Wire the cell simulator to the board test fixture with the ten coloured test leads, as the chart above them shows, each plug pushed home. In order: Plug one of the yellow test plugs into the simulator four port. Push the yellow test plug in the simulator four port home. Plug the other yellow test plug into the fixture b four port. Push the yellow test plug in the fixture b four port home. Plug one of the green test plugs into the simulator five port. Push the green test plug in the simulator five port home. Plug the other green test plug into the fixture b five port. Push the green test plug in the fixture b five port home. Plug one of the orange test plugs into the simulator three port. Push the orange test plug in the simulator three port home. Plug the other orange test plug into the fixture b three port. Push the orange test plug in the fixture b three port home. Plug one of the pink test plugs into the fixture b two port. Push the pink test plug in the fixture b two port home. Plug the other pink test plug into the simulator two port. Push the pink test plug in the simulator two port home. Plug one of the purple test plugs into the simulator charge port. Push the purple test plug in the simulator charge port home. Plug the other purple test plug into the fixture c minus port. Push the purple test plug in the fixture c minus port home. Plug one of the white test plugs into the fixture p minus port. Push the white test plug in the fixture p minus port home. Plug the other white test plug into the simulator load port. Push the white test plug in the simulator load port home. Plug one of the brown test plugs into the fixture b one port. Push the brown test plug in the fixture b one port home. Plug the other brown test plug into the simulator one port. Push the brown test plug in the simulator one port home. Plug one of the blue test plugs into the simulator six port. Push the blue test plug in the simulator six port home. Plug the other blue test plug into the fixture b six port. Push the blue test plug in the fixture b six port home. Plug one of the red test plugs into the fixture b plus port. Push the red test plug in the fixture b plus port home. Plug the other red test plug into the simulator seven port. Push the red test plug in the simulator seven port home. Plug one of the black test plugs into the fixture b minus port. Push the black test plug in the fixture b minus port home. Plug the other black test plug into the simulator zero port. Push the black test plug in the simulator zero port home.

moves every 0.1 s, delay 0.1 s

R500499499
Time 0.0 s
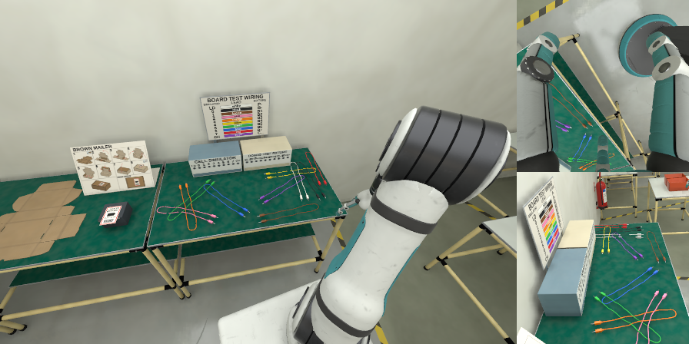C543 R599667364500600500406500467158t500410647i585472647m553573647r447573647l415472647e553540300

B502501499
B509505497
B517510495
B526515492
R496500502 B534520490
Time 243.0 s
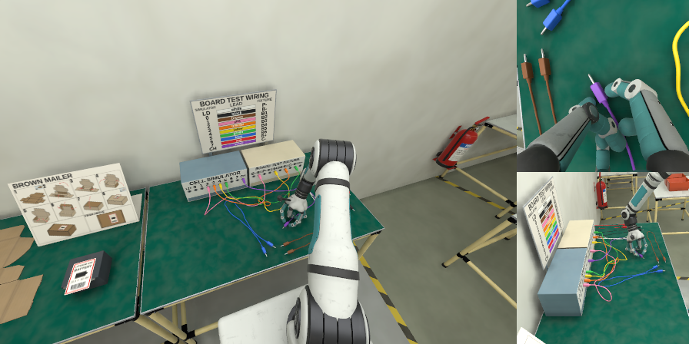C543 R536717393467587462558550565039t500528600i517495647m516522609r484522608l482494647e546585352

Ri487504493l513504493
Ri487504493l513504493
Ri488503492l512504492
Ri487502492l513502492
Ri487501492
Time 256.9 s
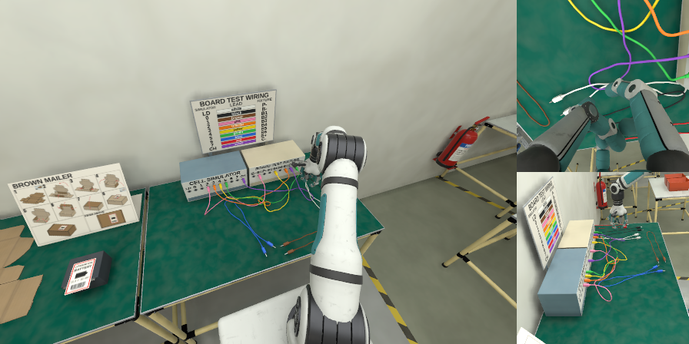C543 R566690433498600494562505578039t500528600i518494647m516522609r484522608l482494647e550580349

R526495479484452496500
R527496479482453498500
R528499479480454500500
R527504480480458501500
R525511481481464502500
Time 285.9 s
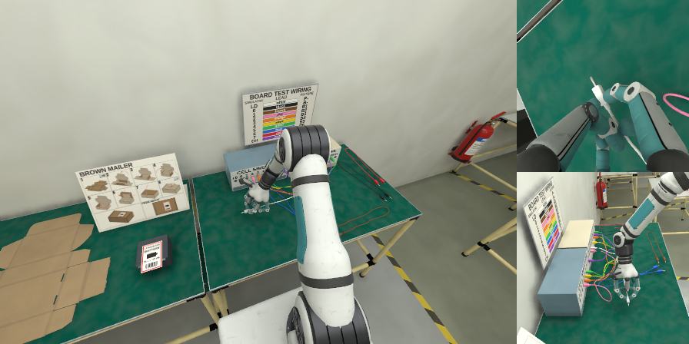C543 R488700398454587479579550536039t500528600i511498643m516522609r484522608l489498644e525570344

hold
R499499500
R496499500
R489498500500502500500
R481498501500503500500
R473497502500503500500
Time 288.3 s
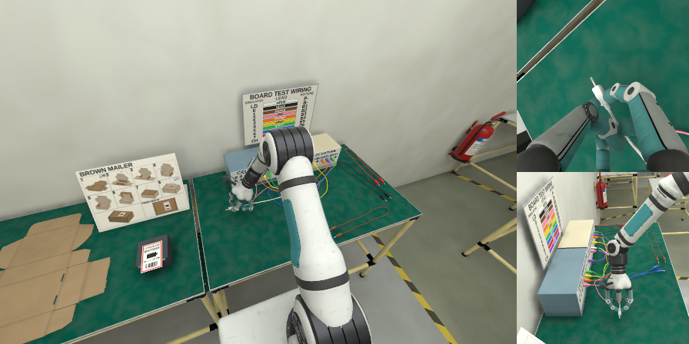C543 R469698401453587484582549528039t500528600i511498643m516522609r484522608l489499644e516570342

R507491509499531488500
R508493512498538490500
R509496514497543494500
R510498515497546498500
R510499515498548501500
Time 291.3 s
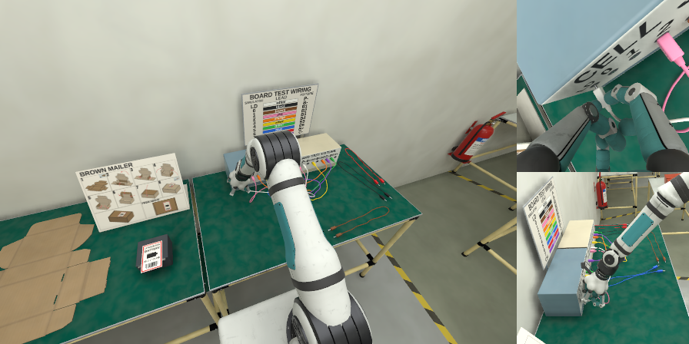C543 R470699440476585547521552418039t500528600i511501642m516522609r484522608l489501643e509574343

R501499499
R501499499
hold
hold
Ri506497500l494497500
hold
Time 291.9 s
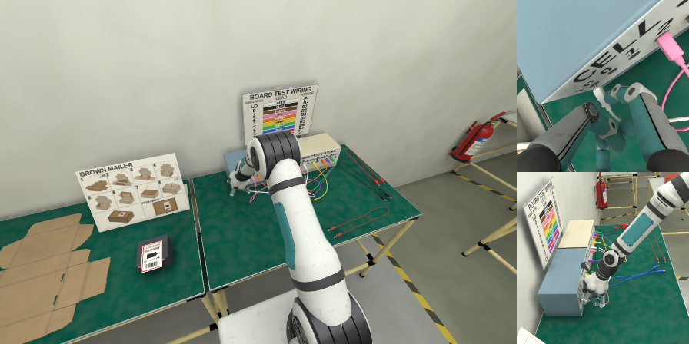C543 R470699440476585548521552418039t500528600i512500642m516522609r484522608l489501643e509574342

hold
Ri506497500l494498500
Ri505497501l496497501
Ri501498503l498497503
Ri496499501l502498502
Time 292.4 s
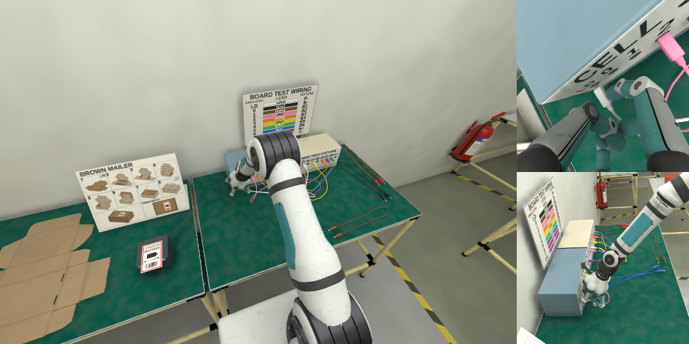C543 R470699440476584548521553418039t500528600i520496642m516522609r484522608l481496643e509574342

Ri495500501
Ri497500501l502499501
Ri500500502
Ri501499502
Rl500500501
R502499498
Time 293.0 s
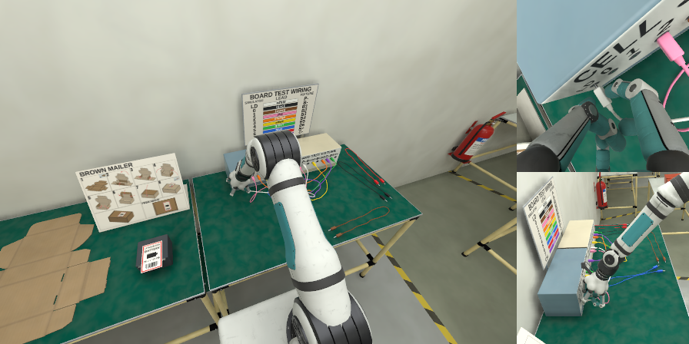C543 R470699440476584548521553418039t500528600i517495646m516522609r484522608l482494646e509574342

R503500496499499500500
R504500493498498500500
R504500491498498500500
R504501492498498499500
R503501495
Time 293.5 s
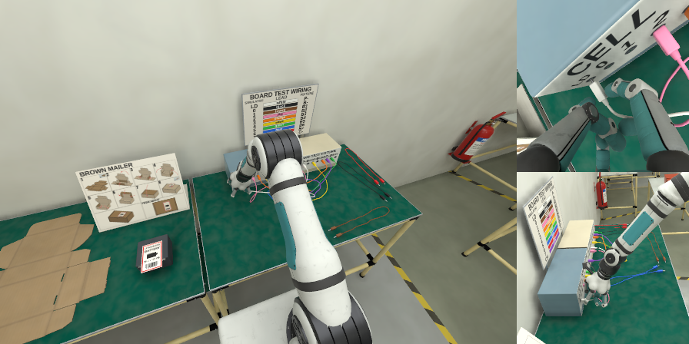C543 R471700437475586545524550417039t500528600i517494646m516522609r484522608l482494647e510572342

hold
R501499499
hold
Ri494502500l506502500
Ri488504493l513504493
R501499499i487504493l513504493
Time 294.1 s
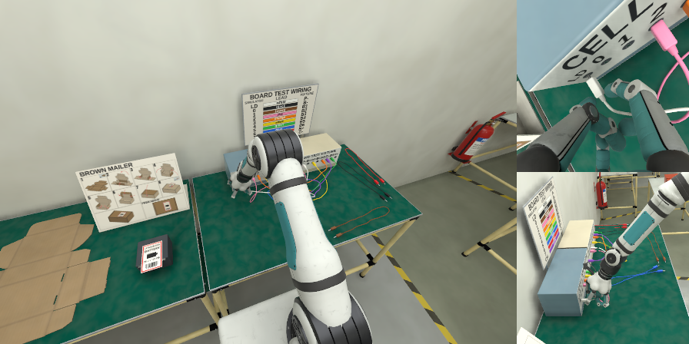C543 R471700436475586544525550417039t500528600i515495646m516522609r484522608l485495647e510572342

Ri488504492l512504492
Ri488503492l512503492
Ri488502492
Rl512502492
hold
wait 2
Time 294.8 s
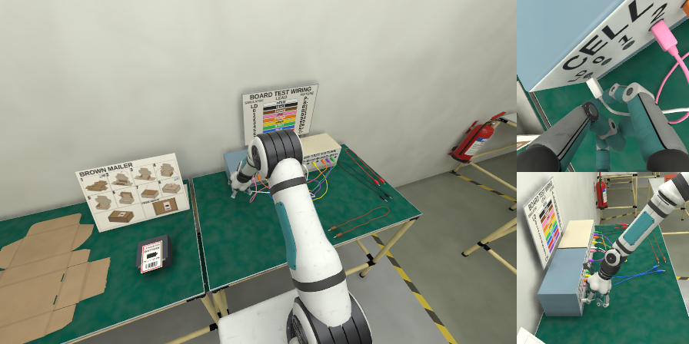C543 R471700436475586544525550417039t500528600i510498643m516522609r484522608l491498643e510572342

R500498501
R500498504
R499498507
R498498509
R497497510
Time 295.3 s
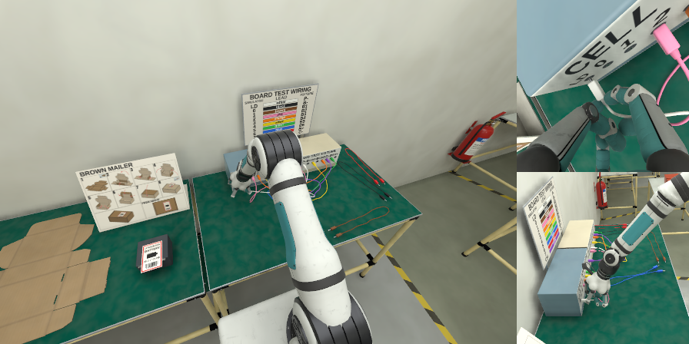C543 R470700438475587543525549416039t500528600i511503642m516522609r484522608l491503642e510574343

R497496510
R497496510i488494494l511495494
R498496509i488493495l511493495
R498495508i488491495
R499496506i488492495
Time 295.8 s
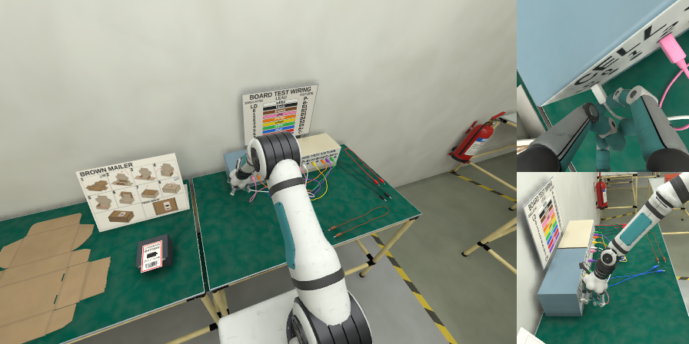C543 R470699441475587543525549416039t500528600i511506641m516522609r484522608l491506641e509575344

R499496506
R499497507
R499499506
hold
R500499502
R502499498
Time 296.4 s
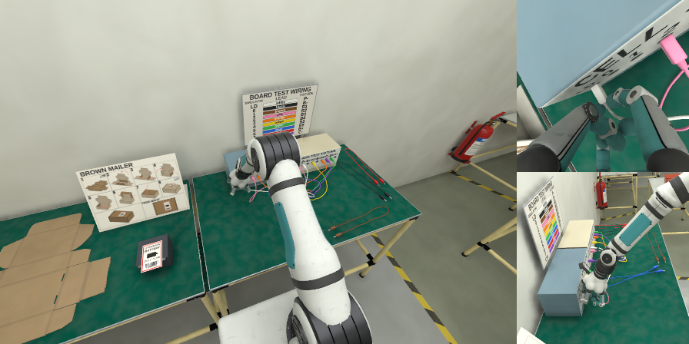C543 R469699441475587543525549416039t500528600i511506641m516522609r484522608l491506641e509575344

R503499495
R503498494
R503497495
hold
hold
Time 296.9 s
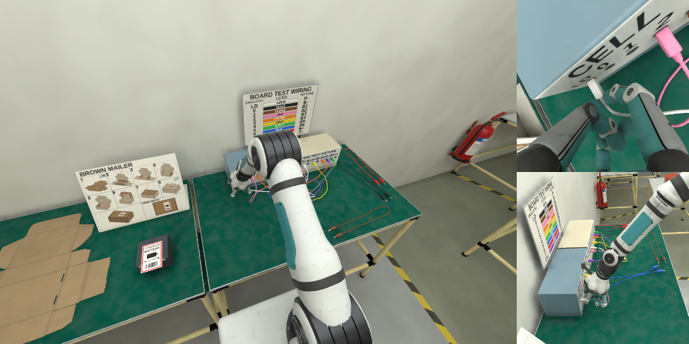C543 R471700438475586544524549417039t500528600i511498643m516522609r484522608l491499643e510573342

R501498499
Ri506498500l494498500
hold
Ri506498500
Ri506498500l494498500
Ri505498502l495498502
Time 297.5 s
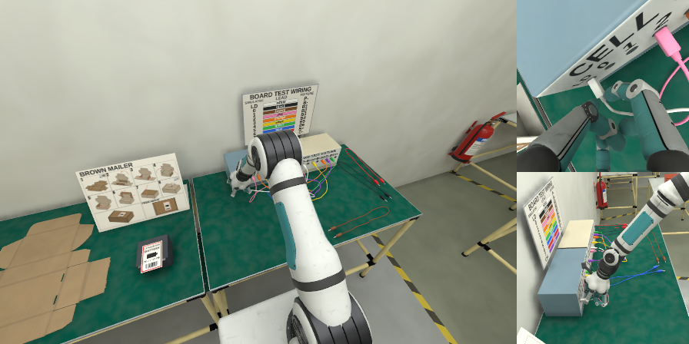C543 R471699438475586544525550417039t500528600i516497642m516522609r484522608l486497643e510573342

Ri502498503l497498503
Ri498499502l500499502
Ri497500501l501499502
Ri499500501
hold
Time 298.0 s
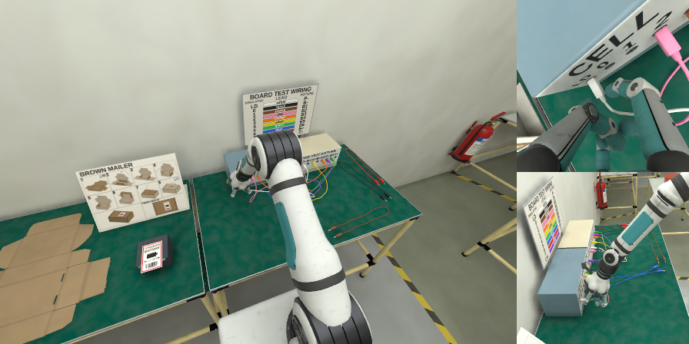C543 R471699438475586544525550417039t500528600i517495645m516522609r484522608l483494646e510573342

Ri500500501
hold
hold
R502497498
R503494495
R505489490
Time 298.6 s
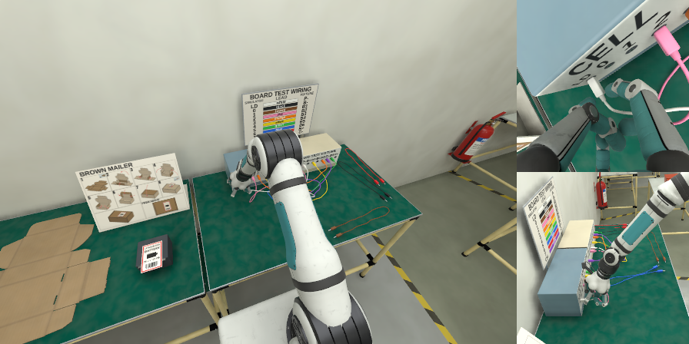C543 R471699437475586544525550417039t500528600i517495646m516522609r484522608l483494646e510573342

R507485485
R514484485500498499500
R522487488499494497500
R535496496497489494500
R548505502496484492500
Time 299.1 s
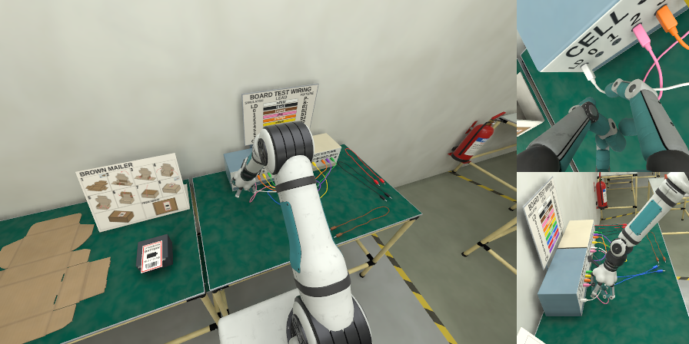C543 R481693432476588540534547419039t500528600i517495646m516522609r484522608l483494646e516565338

R558509504496480491500
R563510502496477491500
R566509499496476492500
R566508495495476494500
R566508491495476495500
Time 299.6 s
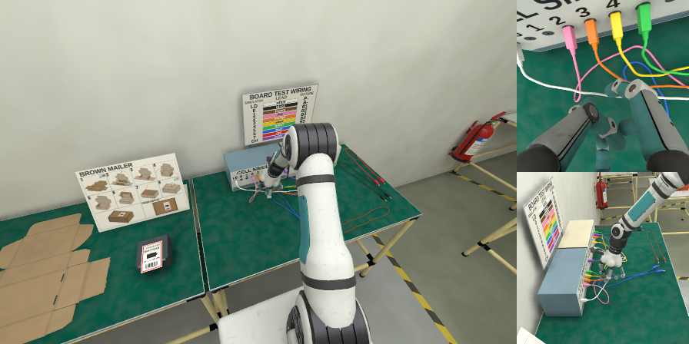C543 R510698432476594525568535436039t500528600i517495646m516522609r484522608l483494646e528568342

R566507488496476496500
R566505484496476498500
R565504481496476500500
R564503477497476501500
R563503473497476503500
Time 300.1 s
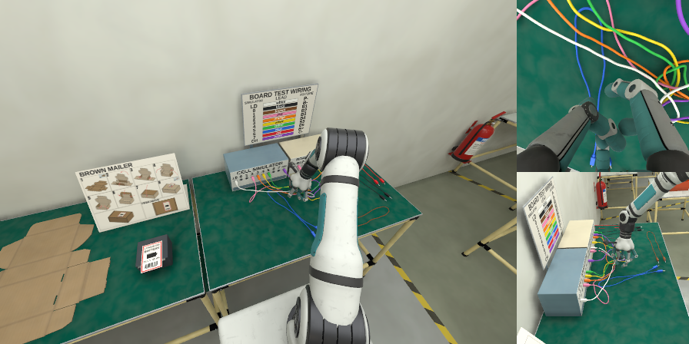C543 R546701424472596506591529471039t500528600i517495646m516522609r484522608l483494646e547573345

R562501470497477504500
R561500467498477505500
R559498464499477507500
R556497460500478509500
R551496460501479509500
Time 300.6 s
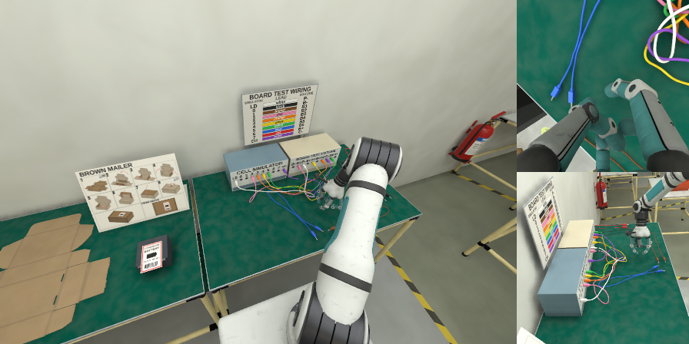C543 R582701403461592488591540515039t500528600i517495646m516522609r484522608l483494646e570579341

R545497461501481509500
R531503469500486507500
R518509477500491505500
R505515487500495503500
R498517493
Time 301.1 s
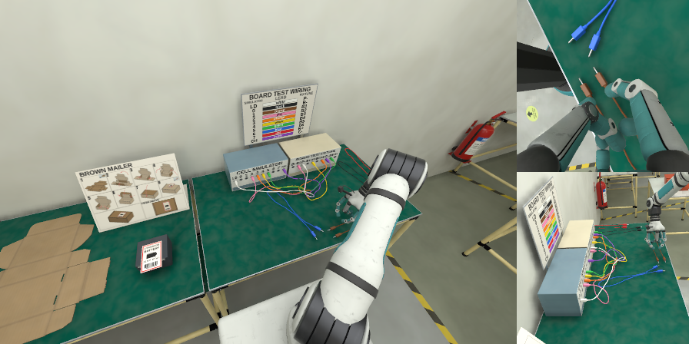C543 R597704389454587480579550535039t500528600i517495646m516522609r484522608l483494646e579584338

R496513497
R497506498
R498502499
hold
R500499499
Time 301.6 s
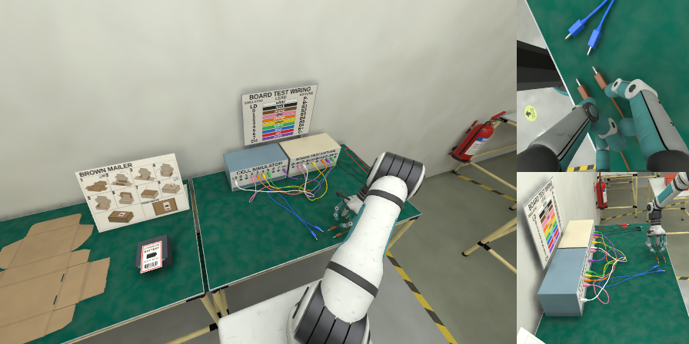C543 R596709388454586479579550535039t500528600i517495646m516522609r484522608l483494646e581587339

hold
hold
hold
R498499498
hold
hold
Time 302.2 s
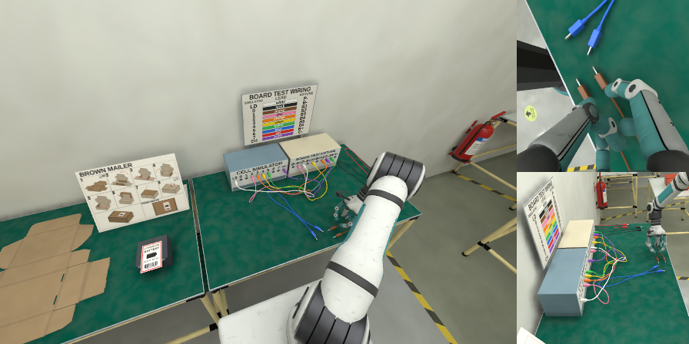C543 R596709388454586479579550535039t500528600i517495646m516522609r484522608l483494646e581587339

hold
R497500499
R495503498
R492508496501499500500
R490512495
R492515497500499500500
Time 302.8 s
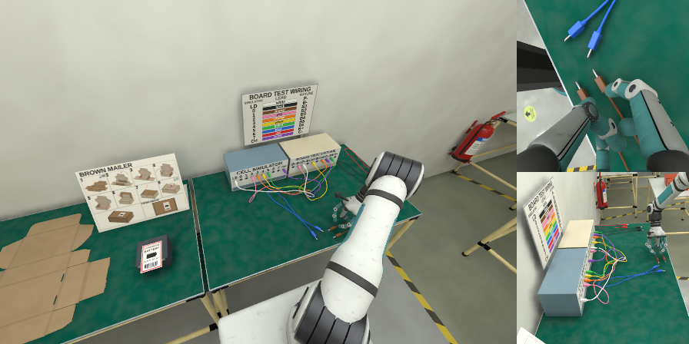C543 R593712387454587479579550536039t500528600i517495646m516522609r484522608l483494646e580587340

R496514498
R498509499
R499504499
hold
hold
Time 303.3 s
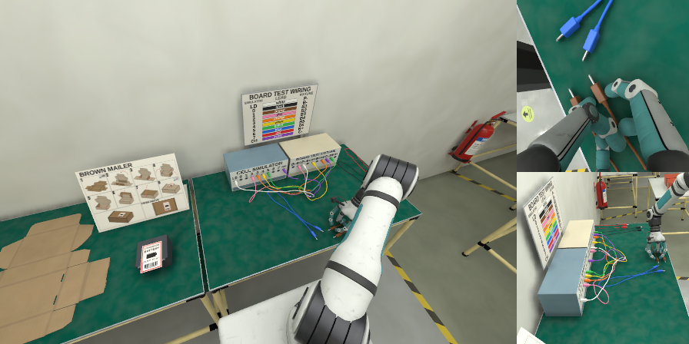C543 R592717387454586479578550536039t500528600i517495646m516522609r484522608l483494646e580591341

R500499498
hold
hold
R499499499
Ri490503496l509503497
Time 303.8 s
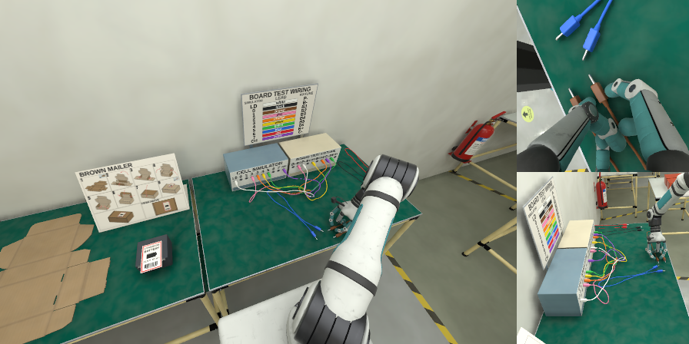C543 R592717387455587479578550536039t500528600i517495646m516522609r484522608l483494646e580591341

Ri487504493l512504493
Ri487504493l512504493
Ri488503492l512504492
Ri487502492l513502492
Ri488501492
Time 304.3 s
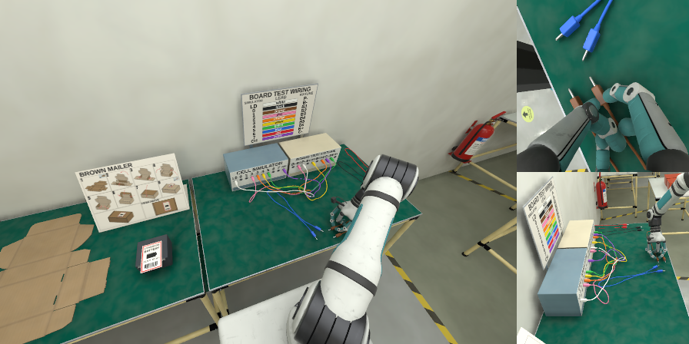C543 R592717387455587479578550536039t500528600i511499643m516522609r484522608l488498643e580591341

hold
hold
Ri488500493
hold
hold
R500496499
